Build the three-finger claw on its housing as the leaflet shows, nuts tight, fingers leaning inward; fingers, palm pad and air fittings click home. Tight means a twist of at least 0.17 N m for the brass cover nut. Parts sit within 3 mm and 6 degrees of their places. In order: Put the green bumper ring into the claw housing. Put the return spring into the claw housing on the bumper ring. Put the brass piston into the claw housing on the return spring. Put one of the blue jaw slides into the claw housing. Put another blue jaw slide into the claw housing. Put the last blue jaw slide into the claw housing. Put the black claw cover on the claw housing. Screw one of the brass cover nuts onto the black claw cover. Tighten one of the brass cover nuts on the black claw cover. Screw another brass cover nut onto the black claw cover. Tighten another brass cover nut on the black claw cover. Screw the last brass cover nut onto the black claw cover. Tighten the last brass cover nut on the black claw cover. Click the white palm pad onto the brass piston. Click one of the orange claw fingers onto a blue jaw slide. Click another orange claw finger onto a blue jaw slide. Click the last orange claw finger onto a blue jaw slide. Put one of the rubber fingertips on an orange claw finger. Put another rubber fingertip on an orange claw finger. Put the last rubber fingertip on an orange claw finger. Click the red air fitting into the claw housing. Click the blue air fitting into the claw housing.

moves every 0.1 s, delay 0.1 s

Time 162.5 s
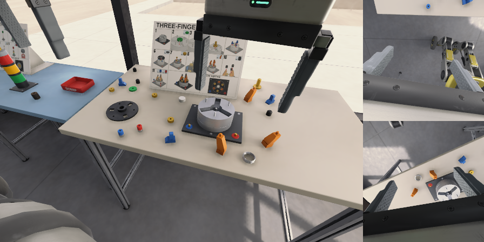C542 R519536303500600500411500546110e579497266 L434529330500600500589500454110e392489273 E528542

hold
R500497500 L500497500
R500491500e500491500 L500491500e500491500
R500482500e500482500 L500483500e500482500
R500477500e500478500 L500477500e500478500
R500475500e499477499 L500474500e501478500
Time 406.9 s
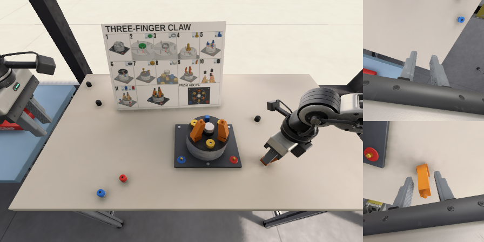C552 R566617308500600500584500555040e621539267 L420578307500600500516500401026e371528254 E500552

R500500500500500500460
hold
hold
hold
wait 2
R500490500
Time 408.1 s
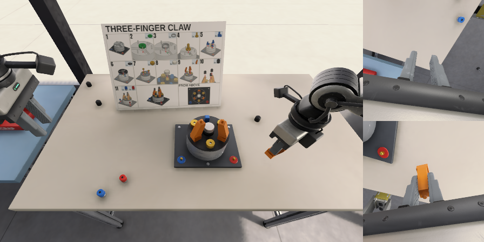C552 R565603308500600501586500551017e622535266 L420578307500600500516500401026e371528254 E500552

R485465508500508500500
R481468511500509500500
R477472513500510500500e485488526 Le500500499
R474475515500510500500
R471480517500511500500
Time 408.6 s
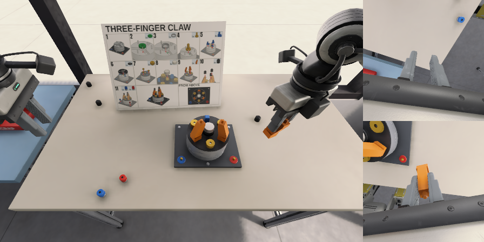C552 R556583313500600500593500536017e617529275 L420578307499600500516500401026e371528254 E500552

R469485518500511500500
R466490520500511500500
R462494522500512500500
R458499524500511500500
R457503525501510501500
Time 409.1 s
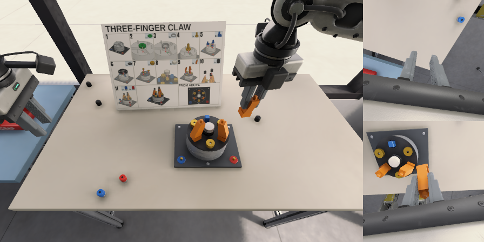C552 R540576322500600500598500517017e602526292 L420578307499600500516500401026e371528254 E500552

R462510522501508501500
R471515517500506500500e471504516
R482518510500504500500e482503509
R492517505e492507504
R498511502e498505501
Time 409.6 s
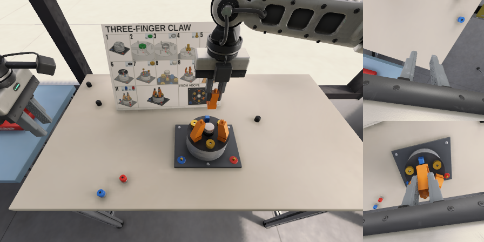C552 R519582334500600499600500501017e584527303 L420579307500600500516500401026e371528254 E500552

Re500501500
hold
hold
R500502500501501500500
R500506499
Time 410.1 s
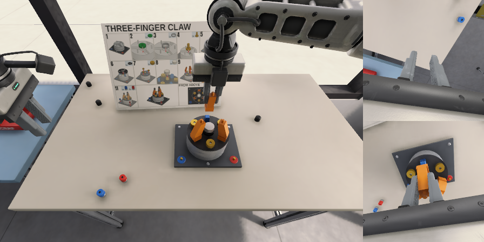C552 R519584334500600500600500501017e584528304 L420578307500600500516500401026e371528254 E500552

R500508499
R500509500
R500509500
R500509500
R500509500
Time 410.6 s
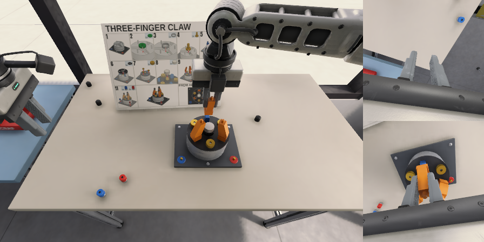C552 R519588334500600500600500500017e584530304 L420578307500600500516500401026e371528254 E500552

R500509500
R500507500
R500505500
R500505500
R500506500
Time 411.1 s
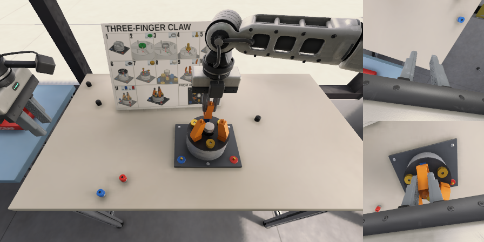C552 R519592334500600501600500500017e584532304 L420578307500600500516500401026e371528254 E500552

R500506500
R500506500
R500505500
R500505500
R500506500
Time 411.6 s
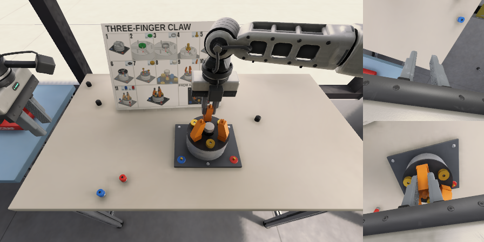C552 R519596334500600501600500500017e584534304 L420578307500600500516500401026e371528254 E500552

R500506500
R500507500
R500510500
R500512500
R500514500
